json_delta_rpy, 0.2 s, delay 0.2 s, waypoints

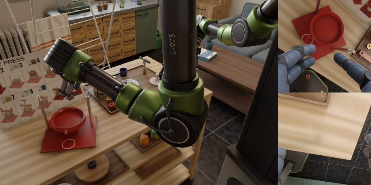R 595 -224 144, 5 2 -100, 52 -85 1, 126, tips 0 -75 146, 12 74 147, -12 74 147. L 425 382 268, 37 17 -91, 70 -70 15, 29, tips 0 24 145, 12 -23 147, -12 -23 147. Base. Camera -289 409 718, 77 -31 -56, -37 -93 0

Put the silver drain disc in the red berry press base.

{"right": {"position": {"x": -0.2, "y": -0.6, "z": -0.2}, "rotation": {"roll": 0.0, "pitch": -0.1, "yaw": 0.0}}, "left": {"position": {"x": -0.2, "y": -0.7, "z": 0.4}, "rotation": {"roll": 0.0, "pitch": -0.3, "yaw": 0.1}, "thumb": {"thumb_x": 0.0, "thumb_y": 0.3, "thumb_z": 0.1}, "index": {"index_x": 0.0, "index_y": 0.1, "index_z": 0.2}, "middle": {"middle_x": 0.0, "middle_y": 0.1, "middle_z": 0.2}}, "base": {"forward": 74.2, "left": -101.9, "turn_left": -3.0}}
